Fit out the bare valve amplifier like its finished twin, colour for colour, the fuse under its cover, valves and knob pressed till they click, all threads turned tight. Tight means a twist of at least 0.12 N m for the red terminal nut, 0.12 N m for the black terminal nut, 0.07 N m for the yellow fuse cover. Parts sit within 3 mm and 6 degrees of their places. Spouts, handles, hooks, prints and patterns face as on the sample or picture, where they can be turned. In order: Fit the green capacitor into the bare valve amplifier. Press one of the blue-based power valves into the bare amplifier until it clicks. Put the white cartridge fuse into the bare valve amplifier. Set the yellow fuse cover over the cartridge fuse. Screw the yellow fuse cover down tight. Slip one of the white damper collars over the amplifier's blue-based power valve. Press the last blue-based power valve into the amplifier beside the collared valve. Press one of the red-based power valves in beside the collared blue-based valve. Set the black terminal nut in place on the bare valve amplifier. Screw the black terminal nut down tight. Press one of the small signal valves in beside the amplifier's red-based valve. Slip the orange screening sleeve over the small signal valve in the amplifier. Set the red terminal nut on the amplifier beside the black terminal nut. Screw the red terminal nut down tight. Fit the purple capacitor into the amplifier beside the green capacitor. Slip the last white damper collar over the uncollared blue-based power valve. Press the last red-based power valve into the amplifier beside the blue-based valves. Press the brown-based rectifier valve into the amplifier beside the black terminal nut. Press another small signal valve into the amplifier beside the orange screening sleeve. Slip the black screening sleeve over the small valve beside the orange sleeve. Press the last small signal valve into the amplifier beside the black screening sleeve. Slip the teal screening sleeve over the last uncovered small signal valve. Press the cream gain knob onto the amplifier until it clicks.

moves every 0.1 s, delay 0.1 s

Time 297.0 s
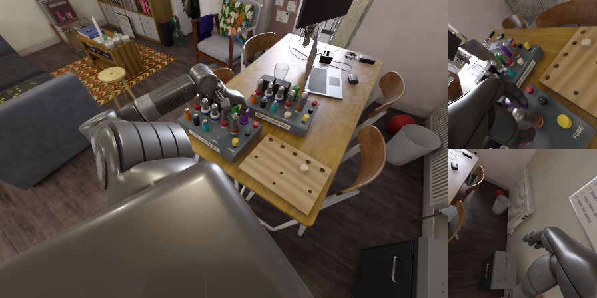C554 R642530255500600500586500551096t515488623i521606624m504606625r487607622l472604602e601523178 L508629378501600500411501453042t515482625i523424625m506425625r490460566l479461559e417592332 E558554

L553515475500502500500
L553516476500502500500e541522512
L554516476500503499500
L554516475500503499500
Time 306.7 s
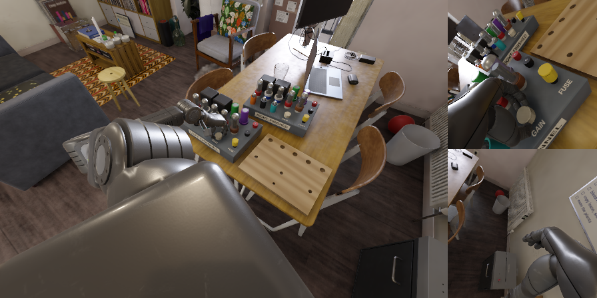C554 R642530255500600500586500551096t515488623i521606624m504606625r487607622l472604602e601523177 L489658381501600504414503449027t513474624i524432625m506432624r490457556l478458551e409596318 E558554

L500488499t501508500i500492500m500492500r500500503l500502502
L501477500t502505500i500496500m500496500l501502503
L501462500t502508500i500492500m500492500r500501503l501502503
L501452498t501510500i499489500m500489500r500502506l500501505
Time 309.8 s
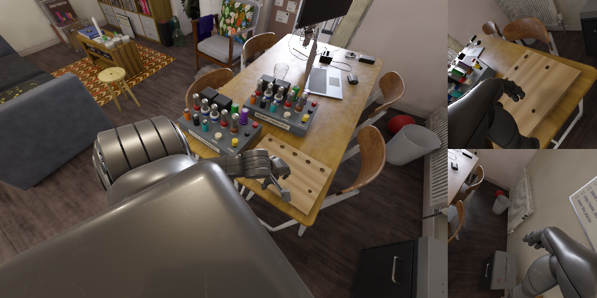C554 R642531255500600500586500551096t515488623i521606624m504606625r487607622l472604602e601523178 L539651319500600500414500449075t515498624i524408626m506408625r490460566l479461559e442623313 E558554

hold
hold
hold
hold
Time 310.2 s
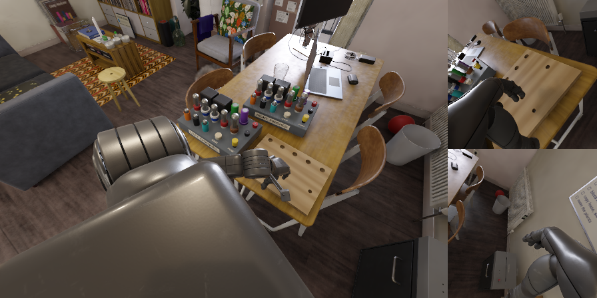C554 R642531255500600500586500551096t515488623i521606624m504606625r487607622l472604602e601523178 L539651319500600500414500449075t515498624i524408626m506408625r490460566l479461559e442623313 E558554

hold
hold
hold
hold
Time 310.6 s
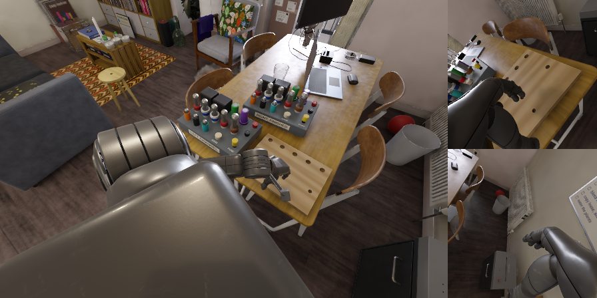C554 R642531255500600500586500551096t515488623i521606624m504606625r487607622l472604602e601523178 L539651319500600500414500449075t515498624i524408626m506408625r490460566l479461559e442623313 E558554

done
